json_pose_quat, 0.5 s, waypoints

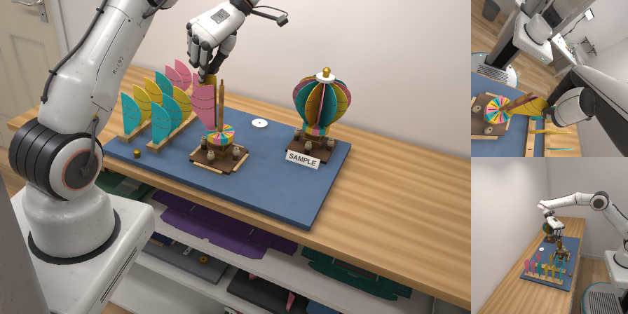R 575 -71 1113, 3 26 -97, -87 47 10, 0, tips 22 56 176, 23 74 179, 9 64 89, -15 60 79, -31 59 72. Base. Camera -405 -441 1613, 78 21 -59, 30 -95 5
{"arm": {"position": [0.575, -0.071, 1.113], "rotation": [0.079, -0.502, 0.855, 0.105], "gripper": 0.000, "thumb": [0.022, 0.056, 0.176], "index": [0.023, 0.074, 0.179], "middle": [0.009, 0.064, 0.089], "ring": [-0.015, 0.060, 0.079], "little": [-0.031, 0.059, 0.072]}, "base": [0.000, 0.000, 0.000]}

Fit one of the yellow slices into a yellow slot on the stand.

{"arm": {"position": [0.575, -0.071, 1.102], "rotation": [0.079, -0.501, 0.855, 0.106], "thumb": [0.024, 0.066, 0.173], "index": [0.025, 0.063, 0.176], "ring": [-0.015, 0.061, 0.079], "little": [-0.030, 0.059, 0.072]}}
